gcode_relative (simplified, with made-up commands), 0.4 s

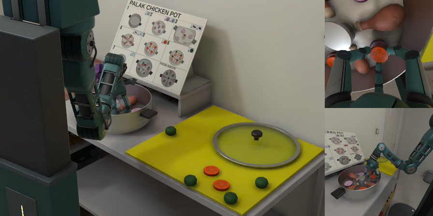R 438 136 52, -7 -6 -100, -75 -65 10, 44, tips 0 -30 152, 26 15 152, -26 15 152. Base. Camera -947 -932 978, 76 47 -46, 53 -85 1

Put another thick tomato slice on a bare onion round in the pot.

G91 G1 X-1.5 Y-1.9 Z-14.2 A0.0 B0.0 C0.0 S41.7
M100 (thumb) 0.0 -3.1 1.0
M100 (index) 4.8 2.2 1.6
M100 (middle) -4.6 3.8 2.0
